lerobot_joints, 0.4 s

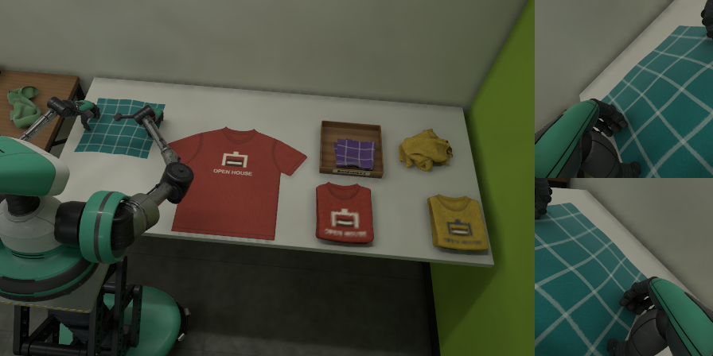R joints 69 24 -66 67 43 -56 32, 678 -102 815, 1 1 -100, 98 18 1, 51, tips 15 14 124, 21 80 125, 4 80 125, -12 81 122, -27 82 109. L joints 59 22 -45 68 33 -61 21, 681 142 815, 2 -1 -100, -99 17 -2, 52, tips 14 -13 124, 21 -80 125, 4 -81 125, -12 -81 122, -28 -83 109. Torso joints 229. Base. Camera -512 -664 2262, 57 4 -82, 10 -99 2
{"right_j1.pos": 69.4, "right_j2.pos": 24.0, "right_j3.pos": -65.6, "right_j4.pos": 66.8, "right_j5.pos": 43.0, "right_j6.pos": -56.5, "right_j7.pos": 32.4, "right_grip.pos": 53, "right_thumb_x.pos": 14.9, "right_thumb_y.pos": 14.1, "right_thumb_z.pos": 124.0, "right_index_x.pos": 21.2, "right_index_y.pos": 80.2, "right_index_z.pos": 125.4, "right_middle_x.pos": 4.1, "right_middle_y.pos": 80.3, "right_middle_z.pos": 125.3, "right_ring_x.pos": -12.4, "right_ring_y.pos": 80.9, "right_ring_z.pos": 121.8, "right_little_x.pos": -27.1, "right_little_y.pos": 82.4, "right_little_z.pos": 108.8, "left_j1.pos": 58.6, "left_j2.pos": 22.2, "left_j3.pos": -45.1, "left_j4.pos": 68.2, "left_j5.pos": 33.5, "left_j6.pos": -61.3, "left_j7.pos": 21.1, "left_grip.pos": 54, "left_thumb_x.pos": 14.5, "left_thumb_y.pos": -12.9, "left_thumb_z.pos": 124.4, "left_index_x.pos": 20.7, "left_index_y.pos": -79.9, "left_index_z.pos": 125.2, "left_middle_x.pos": 3.9, "left_middle_y.pos": -80.5, "left_middle_z.pos": 125.2, "left_ring_x.pos": -12.3, "left_ring_y.pos": -80.9, "left_ring_z.pos": 121.8, "left_little_x.pos": -27.6, "left_little_y.pos": -82.8, "left_little_z.pos": 109.1, "t1.pos": 229.4, "forward.pos": 0.0, "left.pos": 0.0, "turn_left.pos": 0.0}

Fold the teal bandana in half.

{"right_j1.pos": 69.3, "right_j2.pos": 23.8, "right_j3.pos": -65.7, "right_j4.pos": 66.3, "right_j5.pos": 43.0, "right_j6.pos": -56.2, "right_j7.pos": 32.3, "right_grip.pos": 42, "right_thumb_x.pos": 14.9, "right_thumb_y.pos": 19.1, "right_thumb_z.pos": 124.0, "right_index_x.pos": 21.2, "right_index_y.pos": 73.7, "right_index_z.pos": 125.5, "right_middle_x.pos": 4.1, "right_middle_y.pos": 73.7, "right_middle_z.pos": 125.3, "right_ring_x.pos": -12.4, "right_ring_y.pos": 74.3, "right_ring_z.pos": 121.9, "right_little_x.pos": -27.1, "right_little_y.pos": 74.1, "right_little_z.pos": 108.8, "left_j1.pos": 58.4, "left_j2.pos": 22.0, "left_j3.pos": -45.1, "left_j4.pos": 67.8, "left_j5.pos": 33.3, "left_j6.pos": -60.7, "left_j7.pos": 21.1, "left_grip.pos": 43, "left_thumb_x.pos": 15.1, "left_thumb_y.pos": -18.4, "left_thumb_z.pos": 124.3, "left_index_x.pos": 20.7, "left_index_y.pos": -73.6, "left_index_z.pos": 125.2, "left_middle_x.pos": 3.9, "left_middle_y.pos": -73.9, "left_middle_z.pos": 125.2, "left_ring_x.pos": -12.2, "left_ring_y.pos": -74.3, "left_ring_z.pos": 121.8, "left_little_x.pos": -27.6, "left_little_y.pos": -76.1, "left_little_z.pos": 109.1, "t1.pos": 229.0, "forward.pos": 0.0, "left.pos": 0.0, "turn_left.pos": 0.0}
